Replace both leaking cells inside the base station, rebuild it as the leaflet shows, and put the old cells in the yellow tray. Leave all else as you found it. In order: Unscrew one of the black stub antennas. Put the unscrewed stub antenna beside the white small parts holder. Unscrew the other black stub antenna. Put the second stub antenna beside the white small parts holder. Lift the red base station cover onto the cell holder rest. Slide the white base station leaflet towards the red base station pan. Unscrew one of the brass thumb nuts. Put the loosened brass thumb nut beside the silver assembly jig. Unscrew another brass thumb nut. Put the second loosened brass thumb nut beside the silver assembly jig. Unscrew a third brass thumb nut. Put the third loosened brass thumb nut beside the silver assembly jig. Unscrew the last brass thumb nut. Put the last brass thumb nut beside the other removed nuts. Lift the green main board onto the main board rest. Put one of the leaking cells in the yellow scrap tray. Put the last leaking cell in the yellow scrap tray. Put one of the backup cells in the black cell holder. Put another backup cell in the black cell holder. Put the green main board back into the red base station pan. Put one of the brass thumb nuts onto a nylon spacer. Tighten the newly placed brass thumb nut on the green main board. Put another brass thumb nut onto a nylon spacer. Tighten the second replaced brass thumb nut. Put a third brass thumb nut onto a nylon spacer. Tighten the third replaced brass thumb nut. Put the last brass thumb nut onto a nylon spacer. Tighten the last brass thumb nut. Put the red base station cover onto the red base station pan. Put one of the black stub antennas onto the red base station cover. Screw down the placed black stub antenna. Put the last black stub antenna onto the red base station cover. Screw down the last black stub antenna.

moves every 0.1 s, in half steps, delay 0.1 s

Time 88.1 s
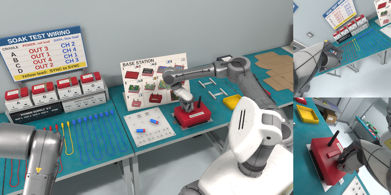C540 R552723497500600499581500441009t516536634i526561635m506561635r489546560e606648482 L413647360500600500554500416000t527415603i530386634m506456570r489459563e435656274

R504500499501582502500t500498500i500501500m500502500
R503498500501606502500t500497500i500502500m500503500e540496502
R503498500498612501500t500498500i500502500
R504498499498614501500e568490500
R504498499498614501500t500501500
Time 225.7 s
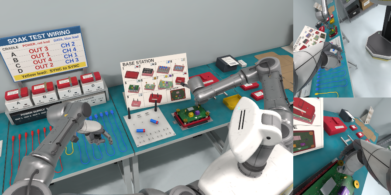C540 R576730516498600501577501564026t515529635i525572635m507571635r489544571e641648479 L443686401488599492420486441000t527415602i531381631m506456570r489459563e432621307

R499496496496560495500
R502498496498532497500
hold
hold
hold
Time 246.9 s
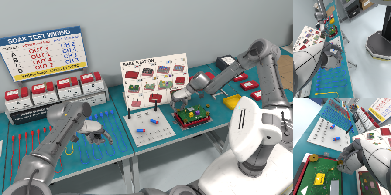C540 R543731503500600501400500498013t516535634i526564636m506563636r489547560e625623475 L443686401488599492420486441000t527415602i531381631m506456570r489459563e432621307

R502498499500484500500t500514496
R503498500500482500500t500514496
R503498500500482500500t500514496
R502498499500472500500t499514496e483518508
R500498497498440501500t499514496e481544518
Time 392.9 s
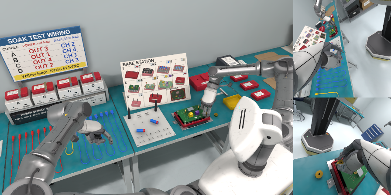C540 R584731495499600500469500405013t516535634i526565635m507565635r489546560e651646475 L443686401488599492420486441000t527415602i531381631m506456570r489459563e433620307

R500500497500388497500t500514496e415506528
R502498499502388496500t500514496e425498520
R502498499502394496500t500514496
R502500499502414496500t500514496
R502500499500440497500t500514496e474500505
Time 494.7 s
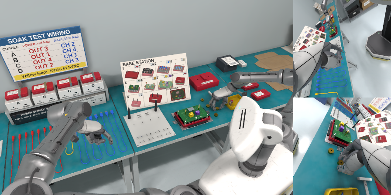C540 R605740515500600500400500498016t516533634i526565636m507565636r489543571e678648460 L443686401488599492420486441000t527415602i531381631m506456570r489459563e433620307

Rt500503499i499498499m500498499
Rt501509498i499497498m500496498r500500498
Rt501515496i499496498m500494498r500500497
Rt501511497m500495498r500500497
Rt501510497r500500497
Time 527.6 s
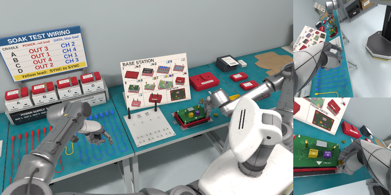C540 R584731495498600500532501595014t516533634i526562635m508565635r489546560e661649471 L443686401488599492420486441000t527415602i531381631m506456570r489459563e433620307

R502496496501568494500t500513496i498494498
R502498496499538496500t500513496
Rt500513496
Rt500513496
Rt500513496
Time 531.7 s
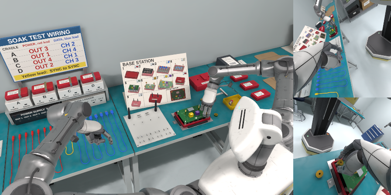C540 R585731495498600500470499405026t515529634i526572635m507572635r489544571e653645474 L443686401488599492420486441000t527415602i531381631m506456570r489459563e433620307

R502498499502388496500e412512533
R502500499502388496500
R502498499502388496500
R503498500502404496500e450506514
R503500500502430496500
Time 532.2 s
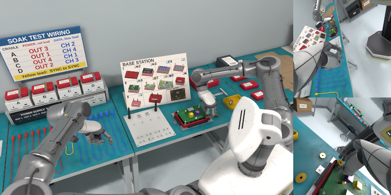C540 R585731495499600499562500421026t515529634i526572635m507572635r489544571e638646480 L443686401488599492420486441000t527415602i531381631m506456570r489459563e433620307

R500500500502460496500
R500500500502484499500
R503498500502496499500
hold
R502498499
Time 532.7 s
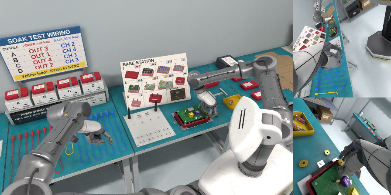C540 R585731495500600500575500434026t515529634i526572635m507572636r489544571e636646480 L443686401488599492420486441000t527415602i531381631m506456570r489459563e433620307

Rt501503500i500496500m500496500
Rt501505500i500495500m500495500
Ri500495500m500494500
R502498499500502500500t501504500i500495500m500494500
Rt500499500i500495500m500499500
Ri500494500
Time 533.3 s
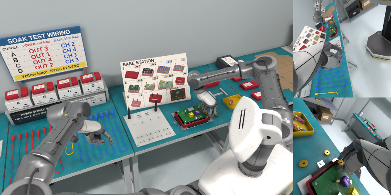C540 R585731495500600500574499433017t516533634i526566636m507566636r489544571e636646480 L443686401488599492420486441000t527415602i531381631m506456570r489459563e433620307

Rt500505499i500498499m500496498
Rt501510498i499497498m499493498r500500498
R499500498500508500500t501512497i499496498m499493497r500500497
R500500497500518500500t501510497i499495498m499493497r500500497
R502498499501536502500t501510497r500500497
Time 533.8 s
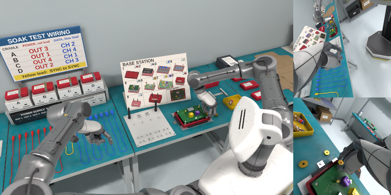C540 R584731495501600500572499430014t516534634i526564635m506565636r489544569e636647480 L443686401488599492420486441000t527415602i531381631m506456570r489459563e433620307

R502498499501556502500t500509498m500494498r500500497
R502498499500576500500t500509497r500500497e519498495
R502498499498594501500t500511497i498494498r500501497
R502498499498608501500t500513496i498493498m500493497r500501497
R504498499501612502500t500514496r500501497e568492477
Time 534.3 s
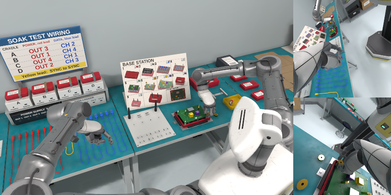C540 R584731495501600500516500401014t516534634i526564635m506565635r489545564e645646478 L443686401488599492420486441000t527415602i531381631m506456570r489459563e433620307

R504498499501612502500t500514496r500501497
R502498499500612503500t500513496e576478464
R502498499500614503500t500513496r500501499
R503498500501614502500t500514496
R504498499501608502500t500514496e569472452
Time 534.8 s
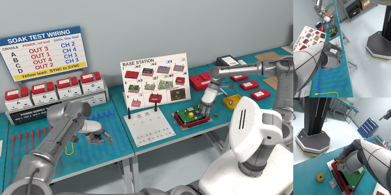C540 R584731495501600500425501434013t516535634i526564635m506564635r489546561e665641467 L443686401488599492420486441000t527415602i531381631m506456570r489459563e433620307

R504498499501598502500t500513496
R503500498501590502500t500513496e539468462
R503498498502576503500t499513496
R503498498502560503500t499513496i498492497
R502498496502552503500t499513496
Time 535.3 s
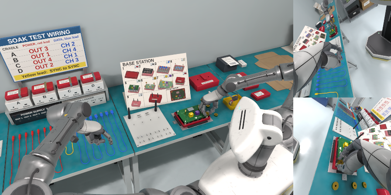C540 R585731495501600499400501508013t516535634i526565636m506565635r489546561e675634458 L443686401488599492420486441000t527415602i531381631m506456570r489459563e433620307

R502498496501552502500t499513496m500492497
R501498494501558502500t499513496
R502500496501566502500t499513496
R502498496501570502500t499513496
R500498497503582500500t499513496
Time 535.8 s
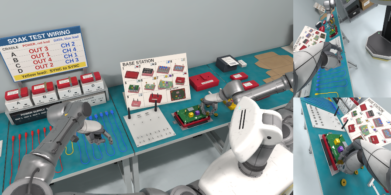C540 R585731495501600499418501557013t516535634i526565635m507565636r489546561e680641456 L443686401488599492420486441000t527415602i531381631m506456570r489459563e433620307

R500498497503598500500t498513497
R500498497503608500500t498513496
R499498498503612500500t498513496e422524563
R499498498502612499500t498513496
R500498497500612497500t498514496i499493498
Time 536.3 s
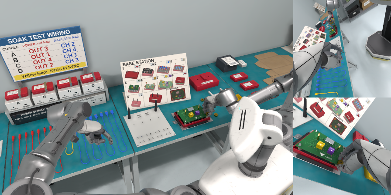C540 R584731495499600500495500600014t516534634i526564635m507564635r489546561e667647467 L443686401488599492420486441000t527415602i531381631m506456570r489459563e433620307

R500498497500598497500t498514495m500493497e404512552
R500498497502578496500t498514495
R500496497501548494500t498514495
R500496497500522497500t498514496
Rt498514496
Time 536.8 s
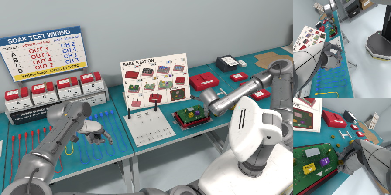C540 R584731495500600500559500581013t516534634i526564635m507564635r489546561e652649475 L443686401488599492420486441000t527415602i531381631m506456570r489459563e433620307

Rt498514496
R502498499t498514496
Rt498514496
Rt498510497i499496499m500495498
Rt499503499i500499499m500499499
R502498499500498500500t500499500i500501500m500501500
R502498499500490500500
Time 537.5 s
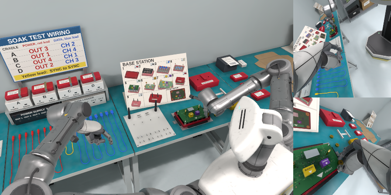C540 R584731495500600500559500581016t516533634i527565635m507565636r489546561e652649475 L443686401488599492420486441000t527415602i531381631m506456570r489459563e433620307

R502498499500476500500i500501500m500501500
R502498499500442500500t500499500i500501500m500501500
R502498499500410500500t500497500i500503500m500503500
R503498498500394500500t499495499i500506500m500506499r500499503e589484449
R503498498500392503500t499496500m500505500r500499506
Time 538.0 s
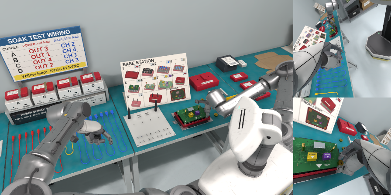C540 R584731495501600500506500600023t515530634i526568635m507569635r489546561e666647468 L443686401488599492420486441000t527415602i531381631m506456570r489459563e433620307

R503498498500390503500t500499500i499503500r500499506
R504498499500390503500t500502500r500499506
R504498499500392503500r500498505
R504498499498398504500t500501500
R502498499498418504500e500468490
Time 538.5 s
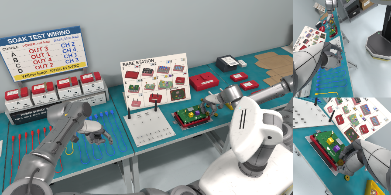C540 R585731495502600500421501562026t515530634i525571635m507572635r489543571e681642456 L443686401488599492420486441000t527415602i531381631m506456570r489459563e433620307

R500496500500436503500
R498496501500446503500
R501498502498450501500
R503498500500450500500e471482518
R500498497502446499500e478504520
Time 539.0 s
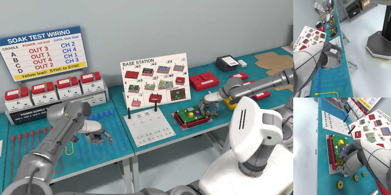C540 R585731495500600500401500516026t515529634i525571635m507572636r489543571e676634458 L443686401488599492420486441000t527415602i531381631m506456570r489459563e433620307

R499498496500444500500e482520522
R499498496499444498500e480530526
R500498497499428498500
R500498497499406498500
R498498497497394500500
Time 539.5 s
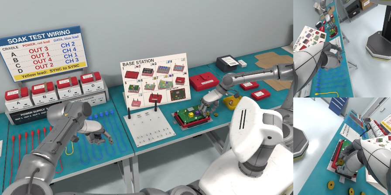C540 R585731495499600501411500455026t515529634i525571635m507572636r489543571e670641465 L443686401488599492420486441000t527415602i531381631m506456570r489459563e433620307

R498498497498390497500
R500498497498390497500e415532551
R502500496499390496500
R502500499500390497500e411516539
R502500499500392497500
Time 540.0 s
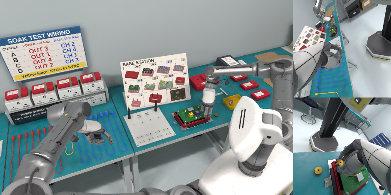C540 R584731495498600500487500401026t515529634i525571635m507572636r489543571e651648476 L443686401488599492420485441000t527415602i531381631m506456570r489459563e433620307

R502498499501414494500e433504521
R502500499501442494500
R503500500502468496500
hold
hold
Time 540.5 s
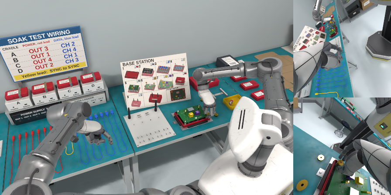C540 R584731495500600500534500406026t515529634i525571635m507572636r489543571e642648479 L443686401488599492420486441000t527415602i531381631m506456570r489459563e433620307

hold
Rm500498499
R503498498t501503500i500496500m500495499
Rt501504500m500495500
Ri500496500m500496500
R502498499500502500500t500503500i500496500m500496500
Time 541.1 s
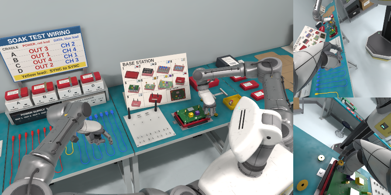C540 R584731495500600500534500406019t516532634i525567635m507567635r489543571e642648479 L443686401488599492420486441000t527415602i531381631m506456570r489459563e433620307

Rt500499500i500496500m500495500
Ri500495500m500501500
R502498499500502500500t500501500i500499500m500499499
R500500500500512500500t501508498i499498499m500496498
R500500500500526500500t501514497i499495498m499493498r500500497e506498498
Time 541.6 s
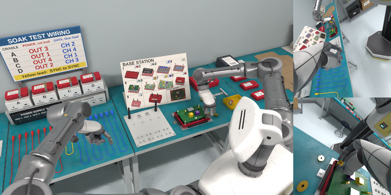C540 R585731495501600500530500404017t516532634i525564636m507566635r489543571e642648479 L443686401488599492420486441000t527415602i531381631m506456570r489459563e433620307

R502498499500546500500t501511497
R502498499501564502500t501512497i499494498m499493497r500500497
R503498498501584502500t501512497m500492497r500500497e549488482
R503498498501600502500t501514496i499493497r500500497
R502498499500608503500t501516495i498492497m500492497r500500497
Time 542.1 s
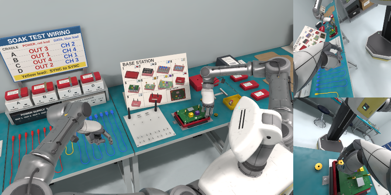C540 R584731495501600500468501405014t516534634i526564635m506565635r489543566e653646475 L443686401488599492420486441000t527415602i531381631m506456570r489459563e433620307

R503498500500610503500t501517495r500501497e581482458
R504498499500610503500t501516495m500492496r500501497
R504498499501608502500t500516495e566466451
R503498498501596502500t500516495r500501498
R503498498501582502500t500515495i499491497m500491496
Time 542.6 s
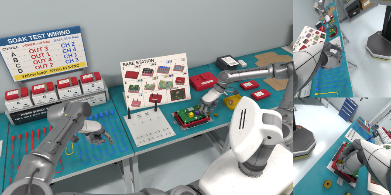C540 R584731495501600500404501471013t516535634i525564635m506565635r489544562e671639463 L443686401488599492420486441000t527415602i531381631m506456570r489459563e433620307

R503498498501574502500t500515495r500501499e526474472
R503498498501566502500t500515495i498491497r500502499
R502498496502558503500t500515495e525502480
R502498496501554502500t500515495
R502498496501554502500t500515495
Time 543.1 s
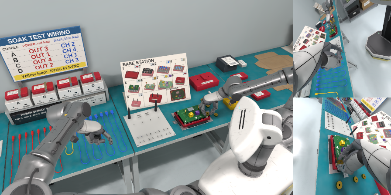C540 R585731495501600499404501528013t516535634i526564635m507565635r489547560e678637457 L443686401488599492420486441000t527415602i531381631m506456570r489459563e433620307

R502498496501564502500t500515495
R502498496503572500500t500515495
R500498497503580500500t499515495
R500498497503594500500t499515495
R502498499501604502500t499515495
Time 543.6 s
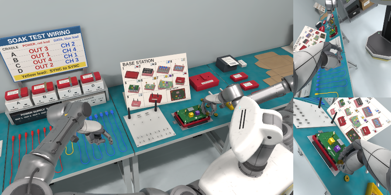C540 R585731495500600499443501582013t516535634i526564635m507565635r489547560e679644458 L443686401488599492420486441000t527415602i531381631m506456570r489459563e433620307

R500498500503608500500t499515495
R500498500502610499500t499515495e413524565
R502498499500610497500t499516495
R500496497502604496500t499516495
R500496497502586496500t499516495
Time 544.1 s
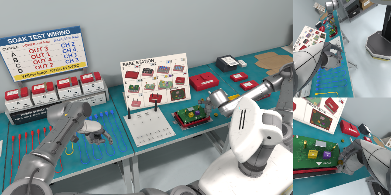C540 R584731495498600499526501596013t516535634i526564635m507564635r489547560e665649469 L443686401488599492420486441000t527415602i531381631m506456570r489459563e433620307

R500496497502562496500t499516495
R503496498500532497500t499516495
Rt499516495
Rt499516495
Rt499516495
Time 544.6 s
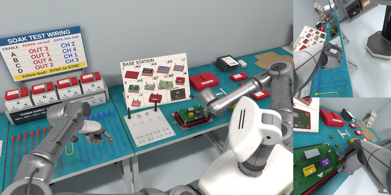C540 R584731495499600500560500580013t516534634i526563635m507564635r489547560e653652475 L443686401488599492420486441000t527415602i531381631m506456570r489459563e433620307

Rt499511497i499495498m500495498
Rt500503500i500499500m500499500
Rt500499500i500501500m500501500
R502494499
R502486499t500500499i500501499m500501499
R502464499t500500499i500501500e498476497
R502446499500490500500t499497500i500504500m500504500
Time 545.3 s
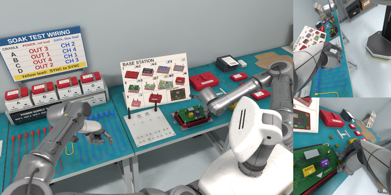C540 R585728495500600500560500580017t516533634i526565635m507566635r489547560e654650475 L443686401488599492420486441000t527415602i531381631m506456570r489459563e433620307

R508442501500464500500t499493500i500509500m500508500r500498504
R515456503500434500500i500508500r500499505
R519474505500412500500t499497500m500505500r500499506
R521492507500402500500m500502501r500499506
R521500507498398501500r500499505
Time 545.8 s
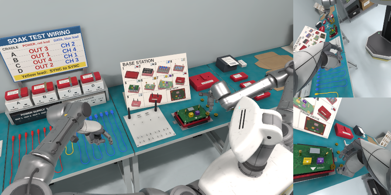C540 R588719496501600500505500600032t515526634i526574635m507575635r489545567e672643463 L443686401488599492420486441000t527415602i531381631m506456570r489459563e433620307

R522500506500396503500r500499504
R522498506500396503500r500499502
R522498506500402503500
R518498507500414503500
R516500508500424503500
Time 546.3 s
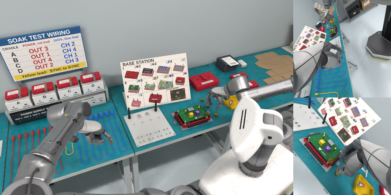C540 R592719498502600500426502568032t515526634i526574635m507575636r489543571e687638448 L443686401488599492420486441000t527415602i531381631m506456570r489459563e433620307

R516502508500430503500
R518506507500432503500
R518510507498434501500
R516520505498438501500
R518538507498450501500e470506533
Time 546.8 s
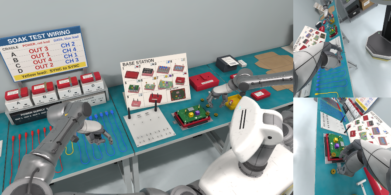C540 R597722500500600500401500514032t515526634i526574635m507575636r489543571e686637449 L443686401488599492420486441000t527415602i531381631m506456570r489459563e433620307

R521550507498464501500
R518548507
R514536502499494498500
R507516499
hold
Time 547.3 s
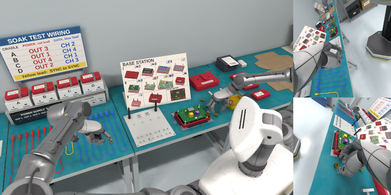C540 R601732502500600499400500497032t515526634i526574635m507575636r489543571e682639454 L443686401488599492420486441000t527415602i531381631m506456570r489459563e433620307

R500498497
hold
hold
R499512498
R497526500
R497528500502500499500
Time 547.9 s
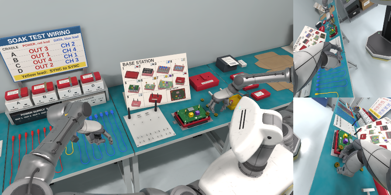C540 R600734501500600499400500497032t515526634i526574635m507575636r489543571e681640455 L443686401488599492420486441000t527415602i531381631m506456570r489459563e433620307

R500522500
R500520497
R500518497
R500510497
hold
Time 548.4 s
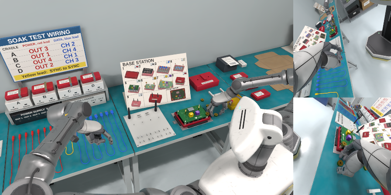C540 R600740502500600500400500497032t515526634i526574635m507575636r489543571e680642457 L443686401488599492420486441000t527415602i531381631m506456570r489459563e433620307

hold
Rm500498500
Rt501504501i500496501m500495500
Rm500494500
Rt501504500i500495500m500494500
Rt501505500i499493500m500494500
